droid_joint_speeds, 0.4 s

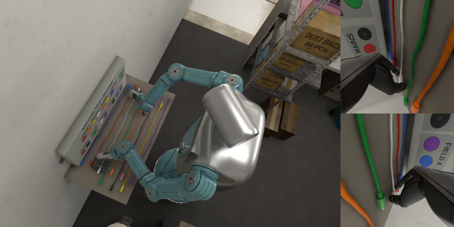R joints 70 14 -123 67 24 -82 71, 532 -260 11, 3 -78 -62, 100 4 1, 7, tips 14 31 124, 15 63 125, 7 44 70. L joints 26 13 -41 72 -37 -78 28, 513 299 11, -2 79 -62, -100 -3 -1, 12, tips 14 -28 124, 15 -67 125, 6 -43 74. Torso joints 419. Base. Camera 224 421 1346, 3 -42 -91, -92 -37 14

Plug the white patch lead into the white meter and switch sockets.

[-0.01, -0.01, 0.00, -0.02, 0.00, 0.01, 0.00, 1.00, 0.003, 0.033, -0.008, 0.006, -0.031, -0.009, 0.000, 0.000, -0.008, 0.00, -0.01, 0.00, -0.04, -0.01, 0.02, 0.02, 1.00, 0.000, -0.017, 0.001, -0.002, 0.013, 0.000, 0.000, 0.000, 0.000, 0.000, 0.000, 0.000, 0.000]
